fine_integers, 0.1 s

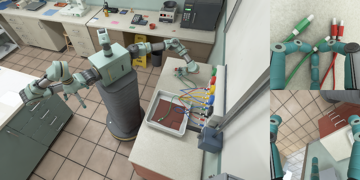R 218 -343 441, 0 0 -100, 57 82 0, 142, tips 0 -82 147, 71 41 147, -71 41 147. L 287 612 8, -56 11 -82, -80 16 57, 17, tips 0 17 133, 14 -9 133, -14 -8 132. Base. Camera 852 -349 1132, -51 33 -79, 63 77 -8
21796,-34333,44090,9417,29967,32,14210,0,-8182,14668,7072,4082,14673,-7072,4080,14673,28674,61225,800,16974,-20707,-6452,1703,0,1664,13281,1445,-854,13253,-1405,-793,13240,0,0,0

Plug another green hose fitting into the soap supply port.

21782,-34360,44087,9413,29961,44,14210,0,-8180,14669,7067,4080,14675,-7068,4078,14675,28738,61200,653,16949,-20810,-6547,1413,0,1655,13300,1145,-654,13253,-1105,-693,13240,16,9,0
